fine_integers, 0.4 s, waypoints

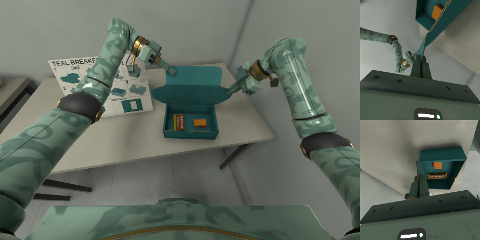R 557 -217 193, 22 42 -88, -97 1 -23, 2. L 578 28 279, -27 -82 -50, 90 -3 -43, 2. Base. Head 0 54. Camera 151 0 551, 58 0 -81, 0 -100 0
55749,-21676,19295,-19202,18476,1925,204,57808,2769,27933,15398,19067,-13154,213,0,0,0,-6,9512

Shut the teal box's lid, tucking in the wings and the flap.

55998,-21698,19427,-19003,18481,2055,2,57562,2948,27743,15642,18367,-11701,44,1,-1,1,0,9508
